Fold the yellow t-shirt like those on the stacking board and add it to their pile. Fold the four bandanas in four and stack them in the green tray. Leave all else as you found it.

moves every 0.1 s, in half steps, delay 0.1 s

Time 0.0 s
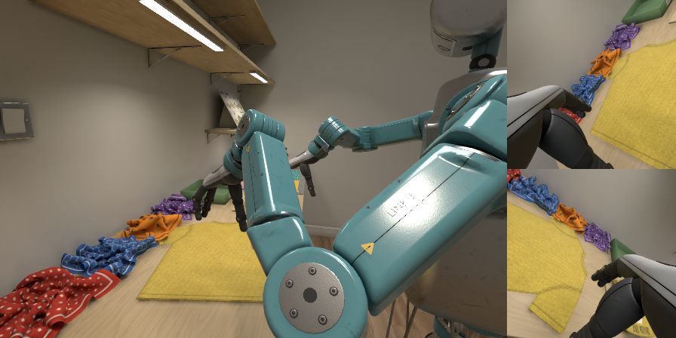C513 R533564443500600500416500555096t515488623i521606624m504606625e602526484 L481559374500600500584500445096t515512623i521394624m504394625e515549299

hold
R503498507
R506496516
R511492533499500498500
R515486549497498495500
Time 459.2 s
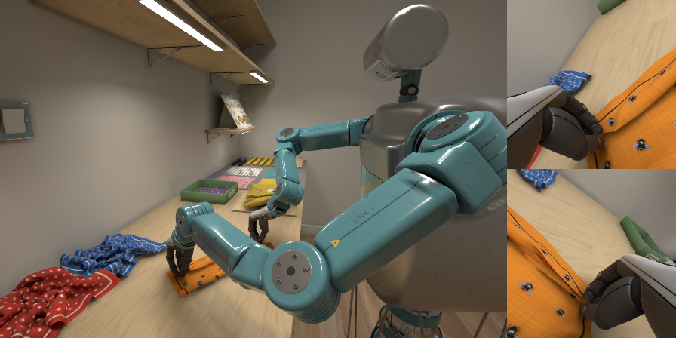C513 R504608440498600501432498574000t516543622i521557624m504558624e533529485 L450607396498600502570503429000t516459623i521445625m504444624e517561324

Li500497501m500498501
L500502500
R500502500 Lt500502501
hold
hold
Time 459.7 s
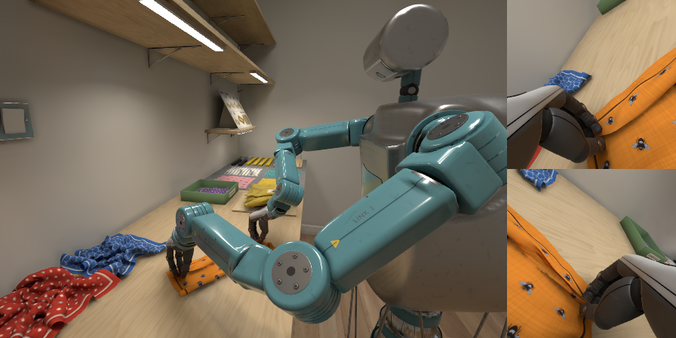C513 R504608440498600501432498574000t516543622i521557624m504558624e533529485 L450608396498600502570503429007t515464624i521442626m504442625e517561324

Li500501500
Ri500495499 L500502500t500502500i500498500m500497500
R500498500t500502499i500497499m500499500 Lt500503500i500497500m500495500
R500496500t500495501i500501500m500502501 Lm500495500
R500498500t499491502i500504501m500503501 Lm500496500
R500502500t499489502i500505501m500504501 L500502500t500502500i500497500m500496501
Rt499490501i500507501m500506500 Lt500504500i500494500m500494501
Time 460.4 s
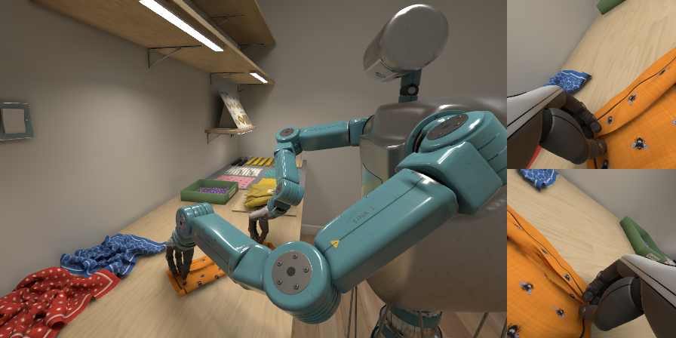C513 R504608440498600501432498574005t516539623i521558624m504559625e533529485 L450608396498600502570503429013t515467625i521440626m504438625e517561324

R500504500t500494501m500505501 Li500494500
Rm500505501 Lt500504500i500495500m500495500
Rt500497500i500503500m500505501 Lt500503500m500495500
R500504498t500494500i500504500m501507501 L500502498t500503500i500498500m500494500
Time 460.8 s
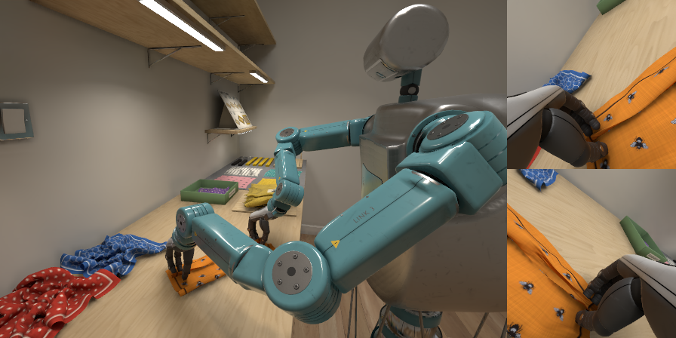C513 R504608440498600501433498574018t515531624i521564625m504563625e533529485 L450608396498600502570503429022t515471624i521434625m504434625e517561324

R503502497 L503502497t500503500i500498500
R505502495t501491501i500507501m500509501 L503502495t501506500i500495500m501494500
R505502495t501492501i500504501m500508501 L503502495t501506500
R505502495t501490500i500505500m500510500 L505502495t501510500i500493500m500493500
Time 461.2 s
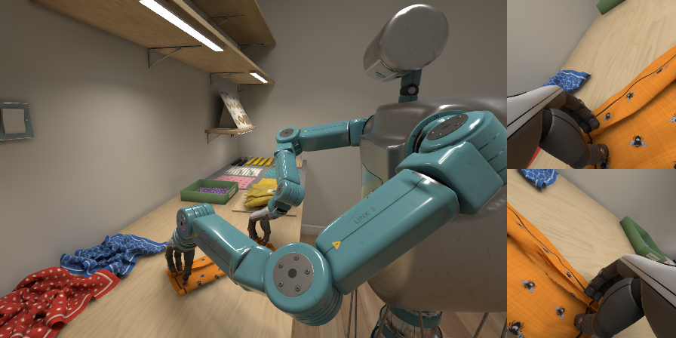C513 R504608440498600502433498574028t515526624i521569625m505569625e532529485 L451608395498600502570503429028t515473624i521431625m504428625e517561324

R506504493i500502500 L505502495t500509500m500495501
R506504493t500489500i500505500m500509500 L505502495t500512500i500492500m500493501
R506502493t500491500 L503502495t500510500i500496500m500496500
R506502493t500489500i500506500m500507500 L503502495t500511500i500497500m499494500
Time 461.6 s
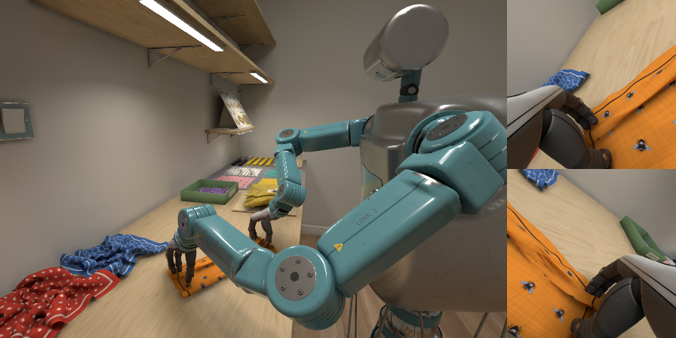C513 R505608439498600501433498574043t516518624i521573626m505579625e532530484 L452608394498600502570503429043t515481624i521424625m505422625e518562322

R506502493t500491499m500501500 L505502495t500510500i500498500
R505502495t500491499i500505499 L505502495t500510500i500496500m500498500
R505502495t500492500i500505500m500499501 L505502495t500508500i500496500m500499500
R505502495t499493500i500505500m500502500 L505502495t500507499i500495500m500498500
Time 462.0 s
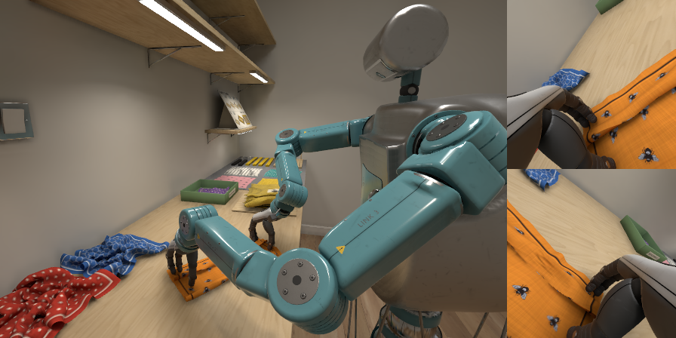C513 R506608437498600501433498574059t516508623i521579625m505583625e532530483 L453608393498600502570502429059t515492624i521420625m504417625e518562321

R506502493t499494500i500506500m500504500 L505502495t501506499i500495500m500497500
R506502493t500495500i500505500m500505500 L505502495t501505499i500495500m500496500
R505502495t500495500i500505500m500505500 L503500495t501505500i500495500m500496500
R503502495t500496500i500504500m500504500 L503500495t500505500i500496500m500495500
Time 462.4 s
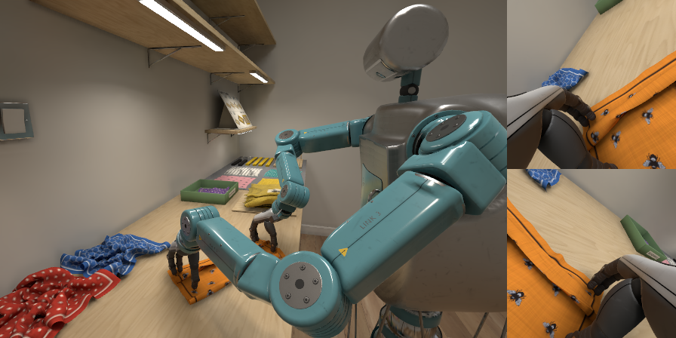C513 R507608436498600501432498574070t515501624i521586625m504586625e532531483 L454608392498600501570502429070t515499623i521414625m504414625e519562320

R503502495t500496500i500504500m500504500 L505500495t500504501i500496500m500496500
R505502495t500496500i500505500m500504500 L505500495t500504500i500495500m500495500
R505502495 L503502495
Rt500498500i500502500 L503502497t500500501i500498500
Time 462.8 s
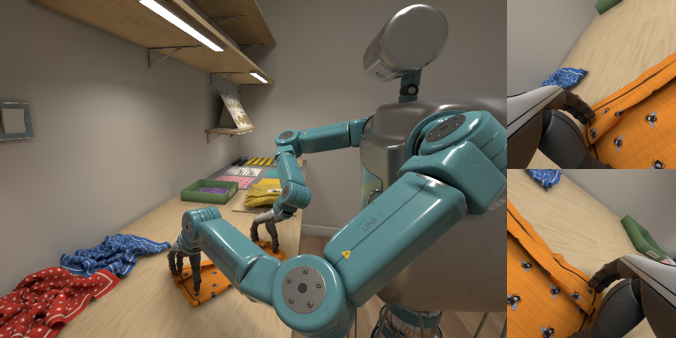C513 R508608435498600501433498574079t515497624i521591625m504591625e532532482 L455608391498600502570503429080t515504624i521409625m504409625e520563318

Rt500500501 Lt500499501
Rt500502501 Lt500498501
Lt500497500
R500502500t501507501i500497500m500498500 Lt500497500
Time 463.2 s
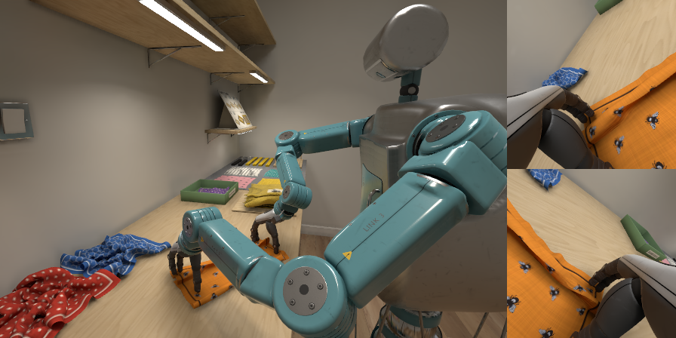C513 R509608435498600501432498574082t515496625i521593625m504593625e532532482 L455608390498600502570502429082t515504624i521407625m504407625e520563318

Rt501512501i500494501m500496500 Lt500496500
R500496500t500502500i499500500m499500500 L500496502
R500486502t500504500i500498500m500498500 L500486502t500496500
R498470501t500498499i500504499m500503500 L498468500
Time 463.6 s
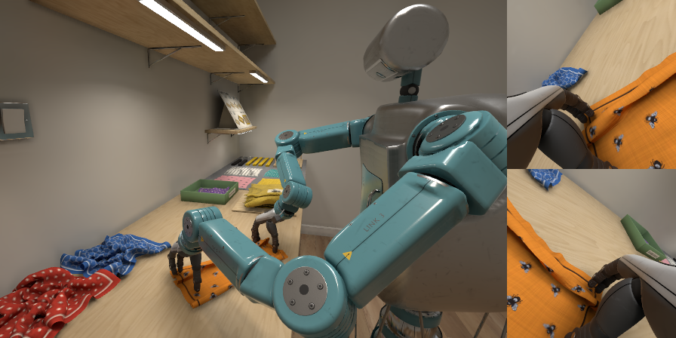C513 R509607435499600501432498574074t515502625i521590626m504591625e532532482 L456608391498600501570502429079t515500624i521407625m504407625e520563318

R498452500 L498450500t500499500
R502442499t500502500i500497500m500495500e497464505 L500440498t500495500i500505500m500505500
R506440493t500505500m500495500 L505440495t500495500
R509442488i500494500m500495500 L511442486t500495500i500505500m500505500
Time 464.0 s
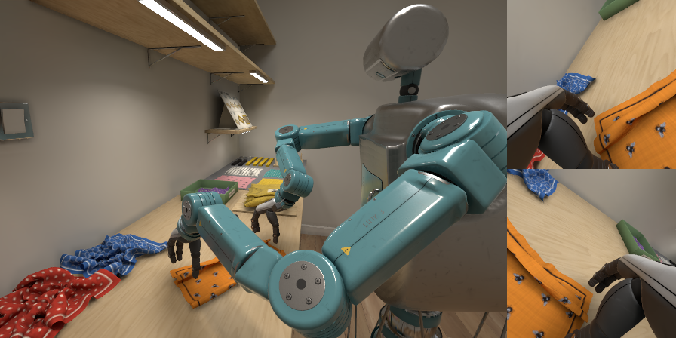C513 R509597435498600501432498574073t515502624i521590625m504590625e531527483 L456597390498600502570503429073t516497624i521409625m504409625e518560316

R515444481t500504500m500497500e489456485 L517446479t500499500i500501500m500501500
R521448474t500501500i500499500m500499500e483438467 L520450476t500495500i500503500m500502500
R525452471t500506500i500497500m500497500e484436463 L523452471t500498500i500502500m500502500
R523462473500500498500t500501500i500499500m500499500e489456469 L523460473t500496500i500502500
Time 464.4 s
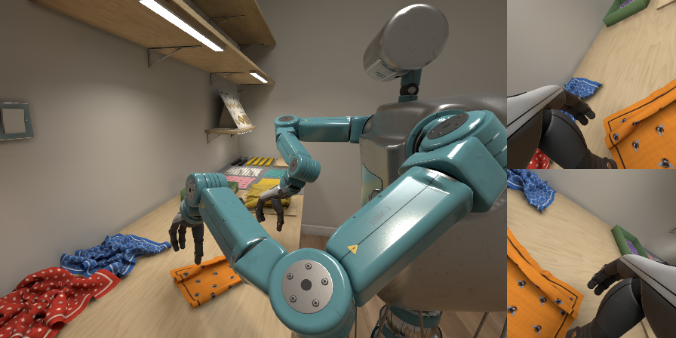C513 R512586430498600501432498574065t515506625i521586625m504586625e529517480 L459586386498600502570503429065t516492624i521413625m504412625e517557311

R520472478t500505500i500496500m500498500 L519472480t500492500i500506500m500504500
R511484486t500499500i500501500m500501500 L511484488t499501500i500501500m500501500
L506494493
hold
